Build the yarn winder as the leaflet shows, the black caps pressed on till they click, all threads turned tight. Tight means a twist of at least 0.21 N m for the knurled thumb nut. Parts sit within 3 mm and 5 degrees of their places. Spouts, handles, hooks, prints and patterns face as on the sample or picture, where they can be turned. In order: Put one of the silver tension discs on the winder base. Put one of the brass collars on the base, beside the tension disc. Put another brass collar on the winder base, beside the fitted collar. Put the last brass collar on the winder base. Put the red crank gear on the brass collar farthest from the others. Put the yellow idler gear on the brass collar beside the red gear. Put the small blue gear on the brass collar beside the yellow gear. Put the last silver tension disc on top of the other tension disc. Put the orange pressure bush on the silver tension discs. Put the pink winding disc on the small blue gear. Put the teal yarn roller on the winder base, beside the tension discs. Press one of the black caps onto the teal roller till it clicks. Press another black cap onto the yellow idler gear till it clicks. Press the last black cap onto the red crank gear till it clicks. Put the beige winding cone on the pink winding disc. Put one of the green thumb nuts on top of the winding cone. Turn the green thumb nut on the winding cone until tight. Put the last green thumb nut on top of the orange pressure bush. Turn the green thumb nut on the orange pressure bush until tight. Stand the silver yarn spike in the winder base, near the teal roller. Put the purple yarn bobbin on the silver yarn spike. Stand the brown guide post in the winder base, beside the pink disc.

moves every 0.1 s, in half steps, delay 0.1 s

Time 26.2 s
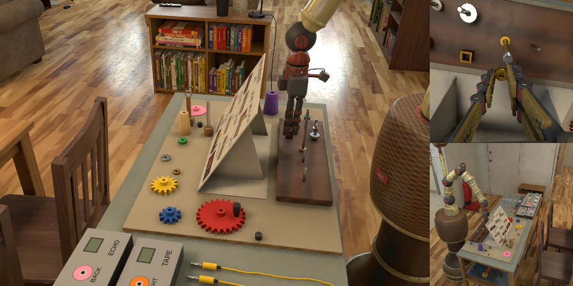C533 R561660517500600501506501400020e620505513

R555510428
R538510462
R516504484497500498500
hold
hold
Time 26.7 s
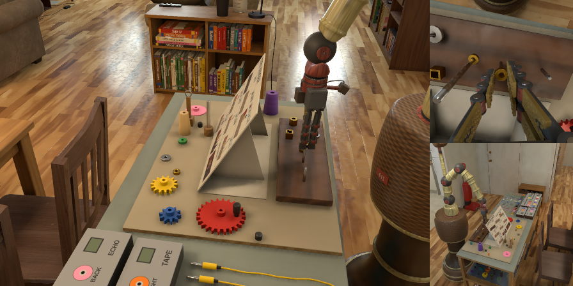C533 R569662506501600500507500400020e623504509

hold
R503498502
hold
R503506502
R502514504
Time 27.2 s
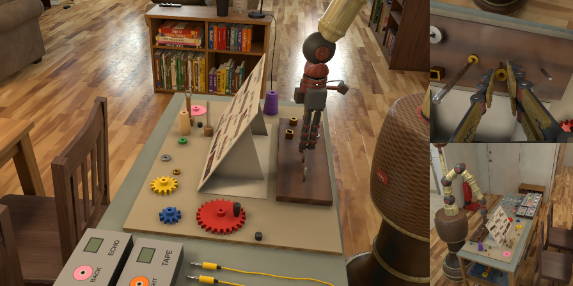C533 R569663507501600500507500400020e623504509

R502522504
R502526501
R502538501
R502550501
R502546501
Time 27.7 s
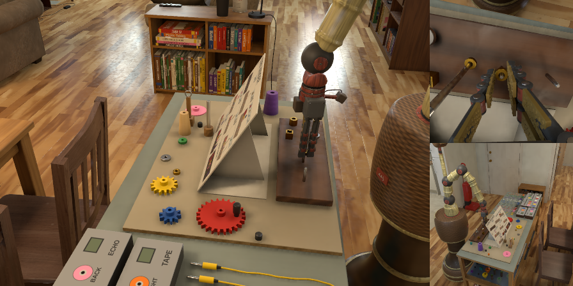C533 R569672507501600500507500400020e615510509

R502532501499500502512
R503512502
hold
R504500500
hold
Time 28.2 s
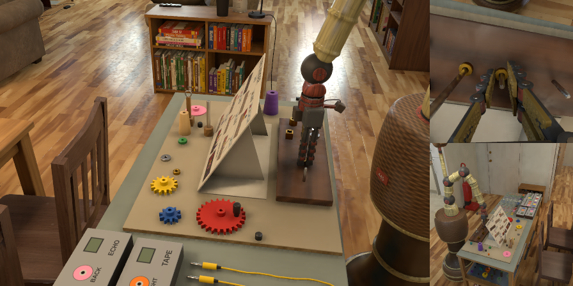C533 R569677507500600499506499400026e612512509

hold
hold
hold
R502470501
R501442498
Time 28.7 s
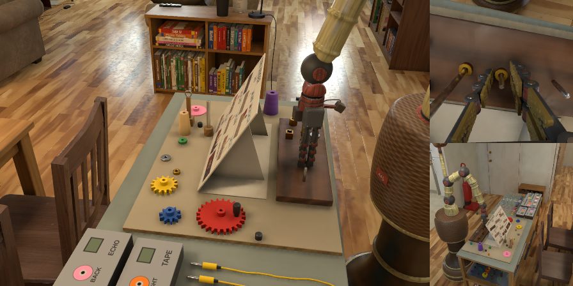C533 R570676507500600499506499400031e612512509

R499420495
R496420486501498498500
R475426456501492498500
R452438422500488500500
R438454395500484500500
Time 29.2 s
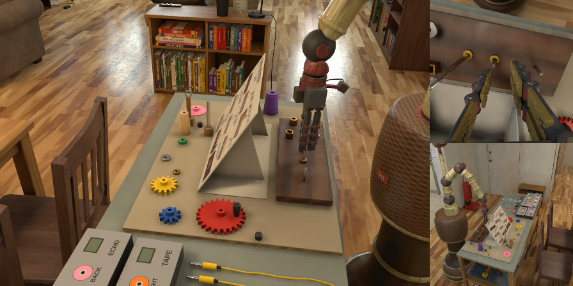C533 R565657498500600500511500401032e624503505

R434464386500482500500
R433470384500480500500
R432474385498480499503
R428476388498480499500
R420480394497480501500
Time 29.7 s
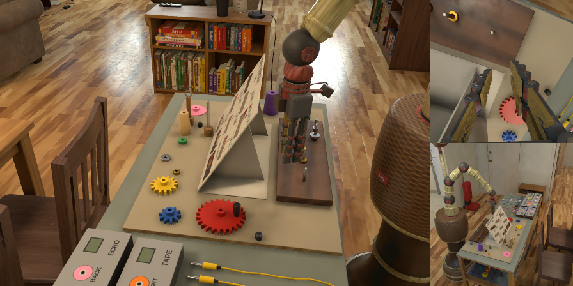C533 R549651472501600501526501403032e619505495

R403484415497478501500
R390488442497476501500
R376500483497476501500
R373510517499478502500
R376522544498480503500
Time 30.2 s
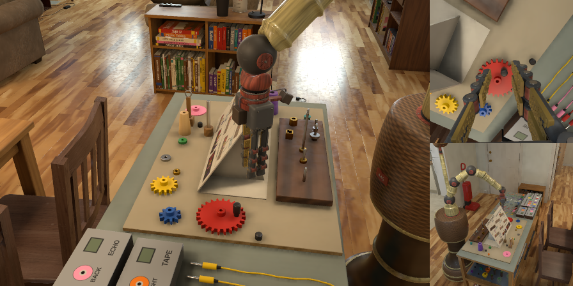C533 R519649457502600501546500411035e598519486

R380526558498480503500
R388530572498480503500
R396536581499482502500
R409544591499480502500
R420552600501478503500
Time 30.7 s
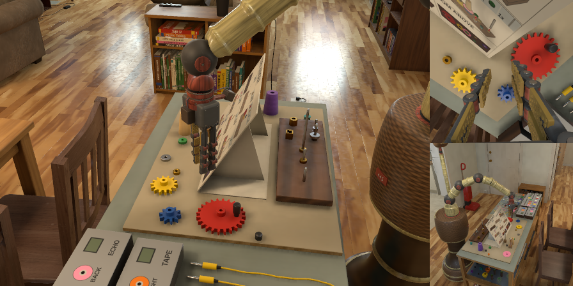C533 R490658475502600500561499421035e580537493

R432558607500478504500
R441562604500478504500
R453560591501480503500
R465556570502484501500
R481536542501490503500
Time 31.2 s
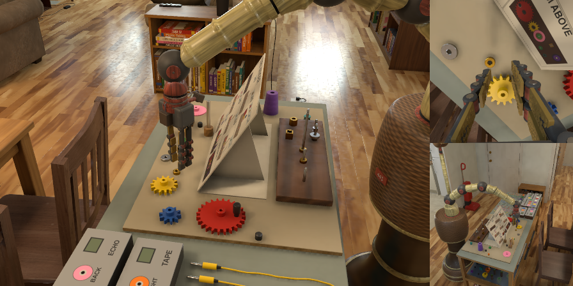C533 R476673497501600500574499433035e568554504

R495514518
hold
R504496500
hold
hold
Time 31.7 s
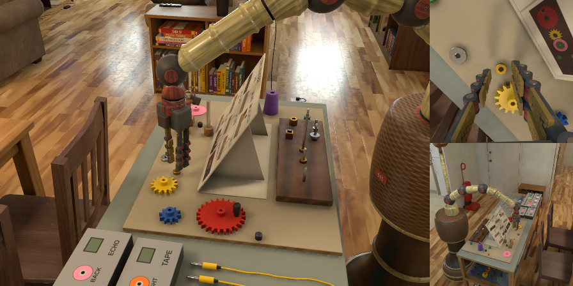C533 R475676500500600500575500434035e568556505

hold
R502514501
R502530501
R504536500
R502524501500500500500
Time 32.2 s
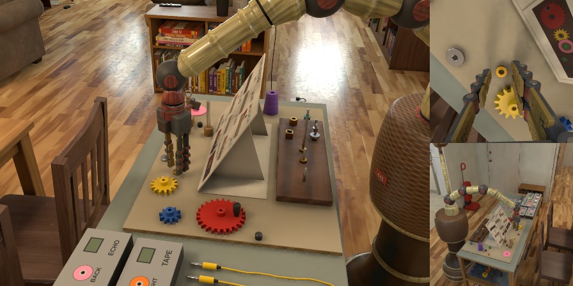C533 R475681500500600500575500434035e566559505

R503512499
hold
R503498499500500500481
hold
hold
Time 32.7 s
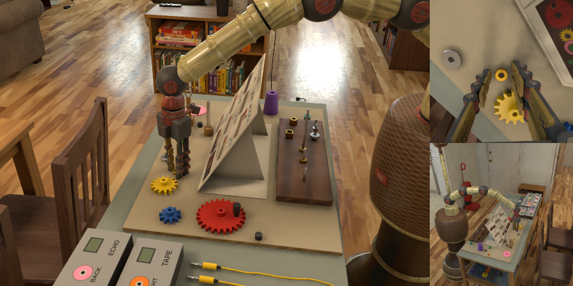C533 R475683500501600500575499434035e566561505

hold
hold
hold
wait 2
R502496501500500500494
hold
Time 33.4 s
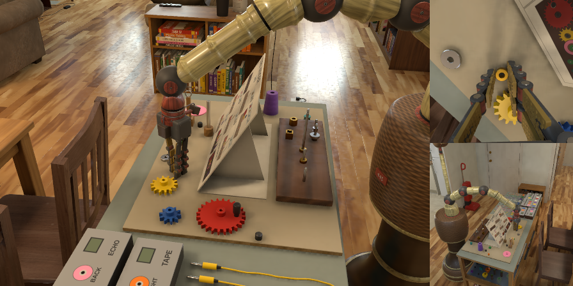C533 R475683499501600500575499434020e566561505

hold
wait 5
R503496502
hold
hold
hold
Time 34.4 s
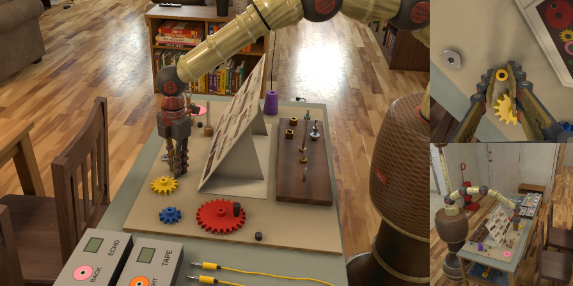C533 R475683500501600500575499434020e566561505

R505472496
R511446485
R523422460
R543418432500502500500
R552420412501504498500
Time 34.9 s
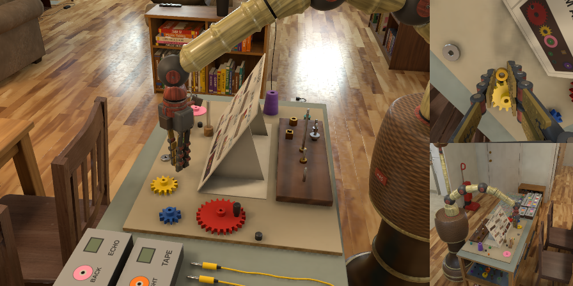C533 R479670492500600500575500434020e571549501

R559428405
R564438403
R573442408501500498500
R588448421501498498500
R601454436502496497500
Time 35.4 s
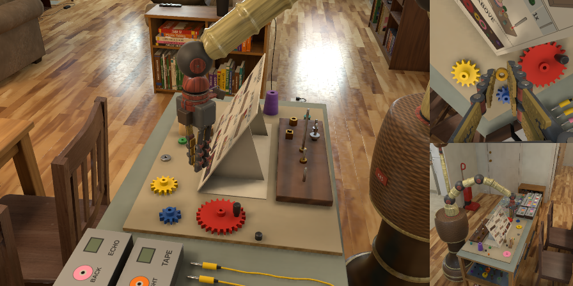C533 R496655469500600501574501433020e585531490

R616460451500492496500
R620464463500490496500
R625470474500490496500
R627476483500492496500
R628490501
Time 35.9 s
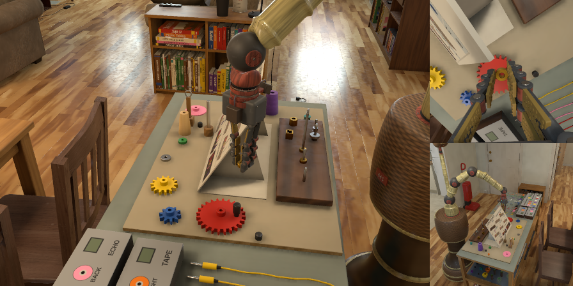C533 R523648460501600502579500438020e600517487

R626504521
R616522547498502499500
R605534567498504499500
R595542579497506501500
R587546582497508501500
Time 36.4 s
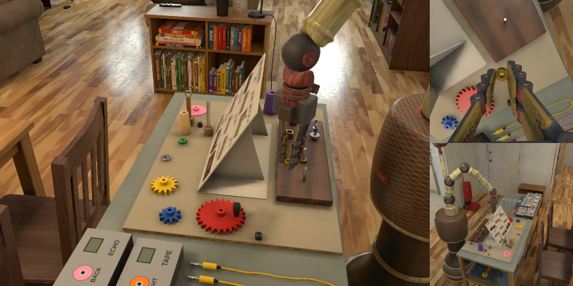C533 R554653472501600501578500437020e620506493

R570546572
R553544556500506500500
R531528531
R514512512
R502498504
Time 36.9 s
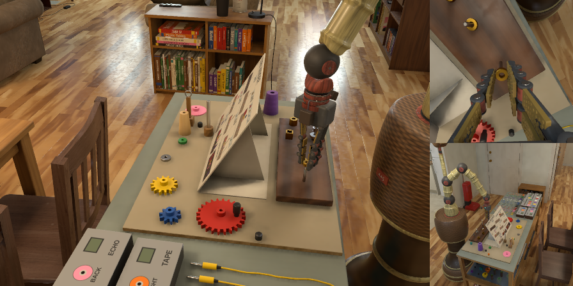C533 R566663483500600500575500434020e621506498

hold
hold
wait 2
R500498504
hold
hold
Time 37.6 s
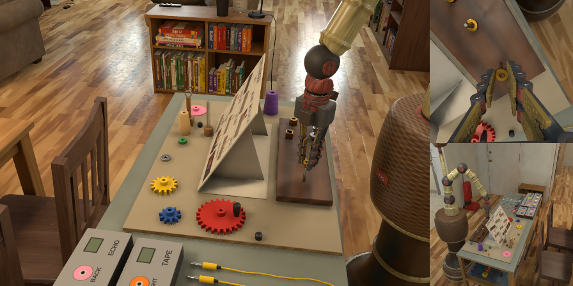C533 R566663483501600500575500434020e621506498

hold
R502506501
R502514501
R502522501
R499524502
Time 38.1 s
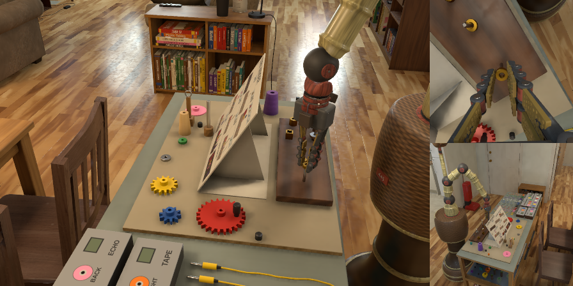C533 R566665483501600500575500434020e620507497

R501540503
R502552501
R502546501
R502530501499500502512
R502512501
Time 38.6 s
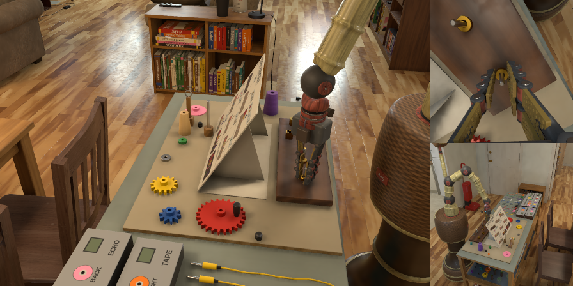C533 R566677483501600500575500434020e611514495

hold
hold
hold
hold
hold
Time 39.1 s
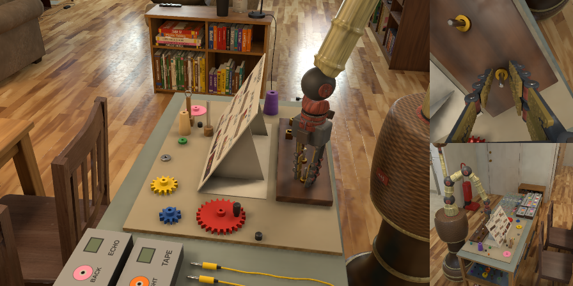C533 R566677483500600500575500434031e611514495

hold
R502472501
R502442501
R497416498500496500500
R493414492501488498503
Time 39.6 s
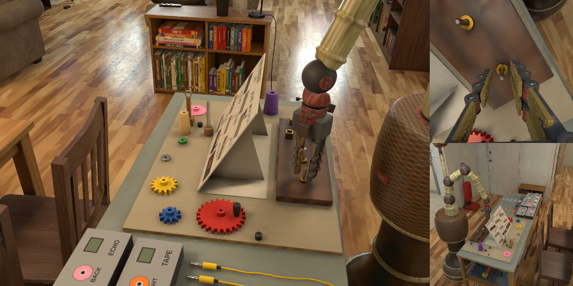C533 R566668483500600500576500435032e618509497

R467422465501464498503
R444438441502440497504
R425456425504424498500
R419470424503420499506
R413480430502420501500
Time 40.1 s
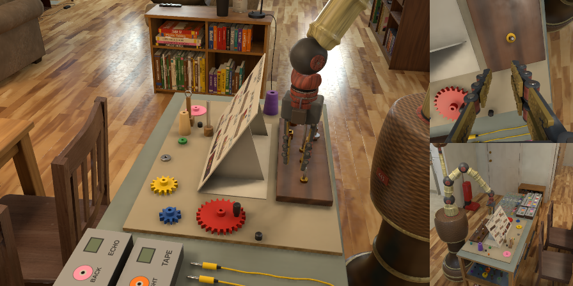C533 R551654468501600503598499480038e617507491

R407486440500420500500
R396498452499420502500
R387512461497420501500
R382532469496422500500
R384544473496428500503
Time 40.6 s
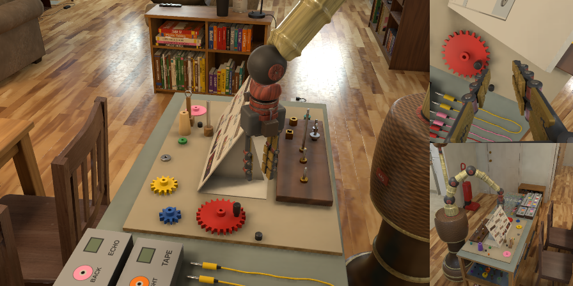C533 R524655455501600502588498548038e600520483

R404552482496440500500
R429546487497454501500
R461530496496474502500
R487510499498490503500
R501498503
